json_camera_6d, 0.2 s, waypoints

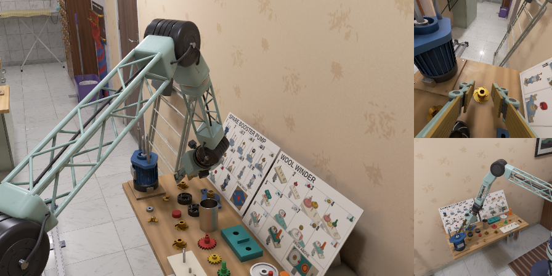R -95 163 1763, -36 38 85, 87 -19 45, 45. Base. Camera 913, 0 -92 -40
{"arm": {"position": [-0.095, 0.163, 1.763], "rotation": [-0.333, -0.905, 0.263, 0.873, -0.191, 0.448], "gripper": 0.045}, "base": [0.000, 0.000, 0.000]}

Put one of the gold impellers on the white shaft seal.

{"arm": {"position": [-0.100, 0.175, 1.775], "rotation": [-0.330, -0.909, 0.255, 0.874, -0.193, 0.446], "gripper": 0.045}, "base": [0.000, 0.000, 0.000]}
